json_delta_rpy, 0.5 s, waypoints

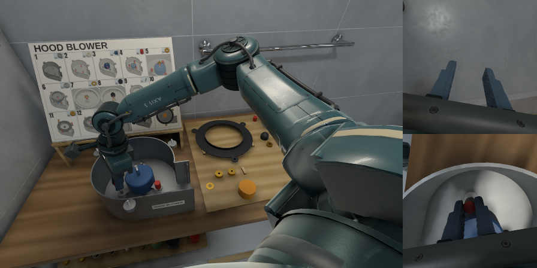R 482 -65 875, -1 22 -98, 100 2 0, 16. L -144 375 396, -42 -10 -90, -75 59 29, 41. Base. Head -40 40. Camera 95 -54 1313, 59 -49 -64, -64 -77 0

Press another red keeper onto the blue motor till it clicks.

{"right": {"position": {"x": 0.1, "y": -1.2, "z": -11.9}, "grip": 0.07}, "base": {"forward": -0.2, "left": 0.1, "turn_left": 0.0}}
